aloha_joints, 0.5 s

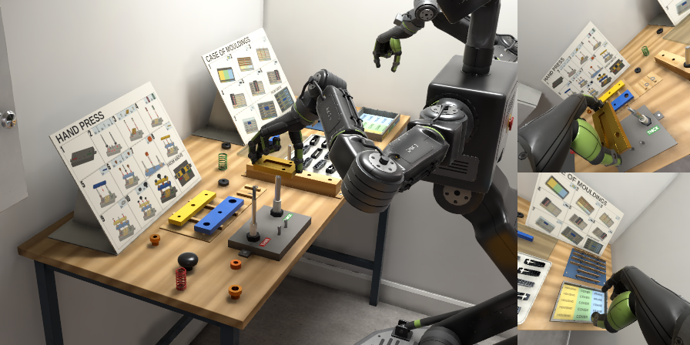R joints 117 98 -84 129 79 -93 48, 342 -419 232, 0 1 -100, 94 -34 0, 27, tips 15 18 125, 15 75 126, 7 44 74, -10 40 66, -21 39 60. L joints 89 83 -68 137 73 -85 51, 375 311 187, 0 8 -100, -100 0 0, 90, tips 15 4 124, 24 -101 125, 6 -101 125, -10 -43 56, -22 -42 51. Torso joints 340. Base. Camera -184 1580 828, 39 -81 -43, -90 -44 2
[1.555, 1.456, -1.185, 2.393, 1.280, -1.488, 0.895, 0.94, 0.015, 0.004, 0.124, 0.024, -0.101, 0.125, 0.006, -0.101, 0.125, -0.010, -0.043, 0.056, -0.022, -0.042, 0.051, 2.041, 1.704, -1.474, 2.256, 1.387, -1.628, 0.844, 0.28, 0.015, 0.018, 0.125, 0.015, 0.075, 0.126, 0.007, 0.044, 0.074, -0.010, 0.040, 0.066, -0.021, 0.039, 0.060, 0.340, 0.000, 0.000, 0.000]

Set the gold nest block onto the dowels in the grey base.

[1.266, 1.526, -1.377, 2.424, 0.885, -1.195, 1.012, 0.78, 0.017, -0.040, 0.121, 0.022, -0.076, 0.127, 0.006, -0.080, 0.124, -0.010, -0.044, 0.056, -0.022, -0.042, 0.051, 2.041, 1.705, -1.474, 2.257, 1.387, -1.629, 0.844, 0.28, 0.016, 0.018, 0.125, 0.015, 0.076, 0.126, 0.006, 0.044, 0.074, -0.010, 0.040, 0.065, -0.021, 0.039, 0.059, 0.340, 0.000, 0.000, 0.000]
